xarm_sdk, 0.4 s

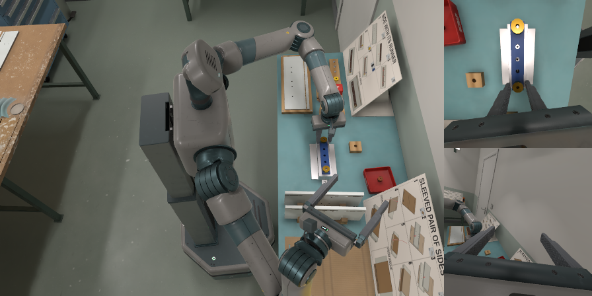R 446 -366 1416, 73 67 -12, 68 -71 17, 128. L 520 93 926, 0 1 -100, -100 0 0, 41. Base. Camera 172 -716 2300, -6 52 -85, 99 -8 -12
right.set_servo_cartesian([446.0, -365.6, 1416.2, 124.0, -77.9, 99.0])
right.set_gripper_position(850)
left.set_servo_cartesian([520.1, 93.5, 925.8, 179.8, 0.4, -90.3])
left.set_gripper_position(270)
base.move(0.0, 0.0, 0.0)

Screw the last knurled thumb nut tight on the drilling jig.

right.set_servo_cartesian([445.8, -365.4, 1416.4, 123.6, -77.8, 99.3])
left.set_servo_cartesian([519.9, 93.6, 926.1, 180.5, 0.1, -31.0])
base.move(0.1, 0.0, 0.0)
